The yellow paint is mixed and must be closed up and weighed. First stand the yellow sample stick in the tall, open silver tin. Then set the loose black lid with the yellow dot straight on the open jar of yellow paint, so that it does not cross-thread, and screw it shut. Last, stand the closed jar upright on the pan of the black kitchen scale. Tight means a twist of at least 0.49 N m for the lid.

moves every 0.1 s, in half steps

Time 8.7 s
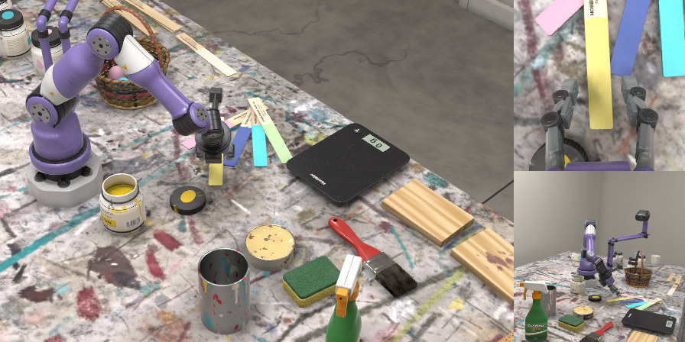C541 R482781587499583556600500502044

R499528502
R499532502
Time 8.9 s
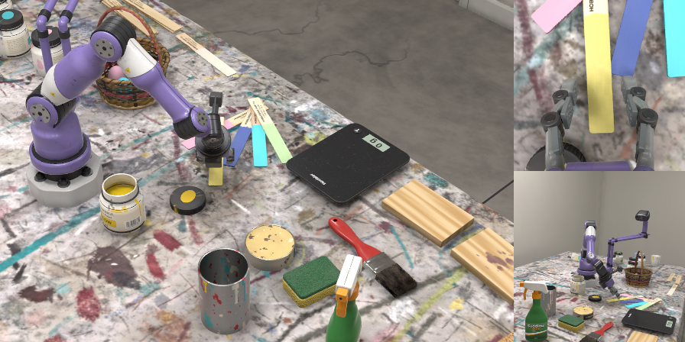C541 R482784587499583556600500502044

R500524500
R500512500
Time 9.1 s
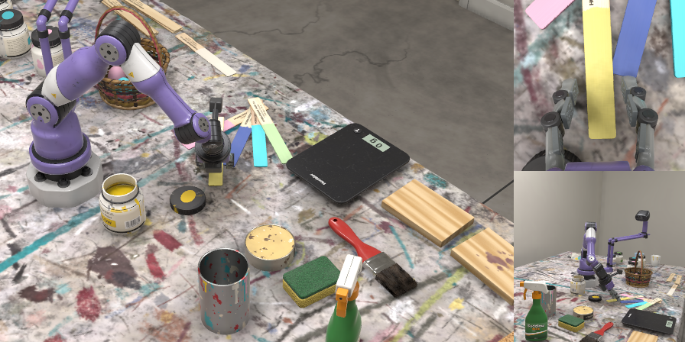C541 R482787587499583556600500502044

R500504500
R500502500
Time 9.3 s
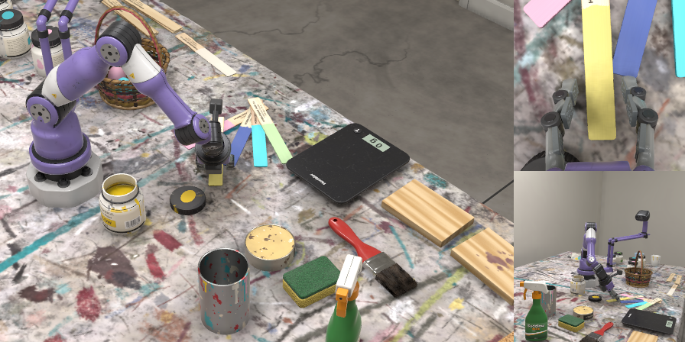C541 R482787587499583556600500502044

hold
R500500500500498500460
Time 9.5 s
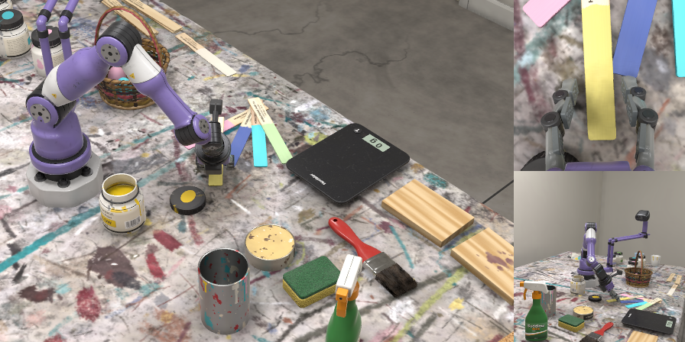C541 R482788587499583556600500502044

R500500500500498500460
R500500500500500500460
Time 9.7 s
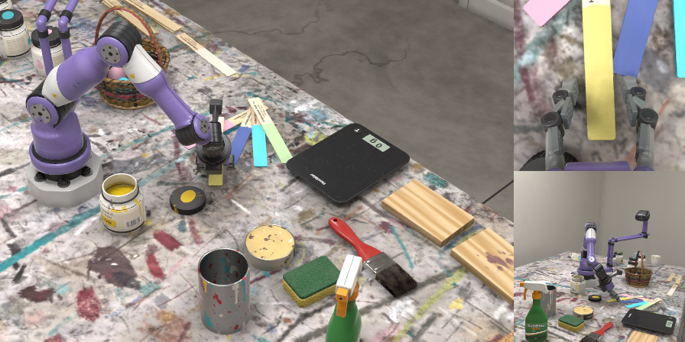C541 R482788587499583556600500503044

hold
hold
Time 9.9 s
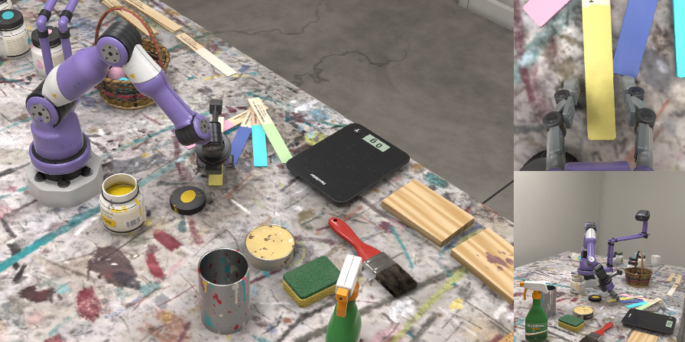C541 R482788587499583556600500502034

R500500500500500500460
hold
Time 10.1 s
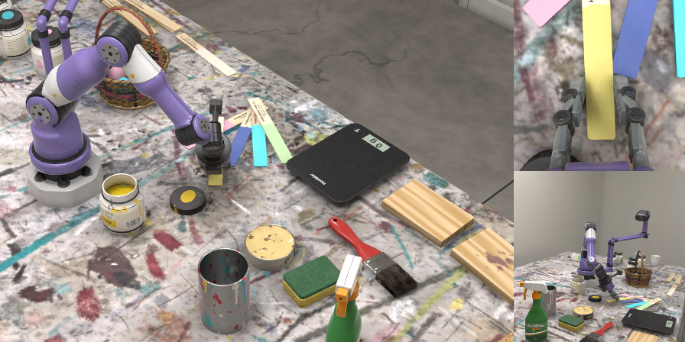C541 R482788587499583556600500502028

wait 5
R501488496
R501472491
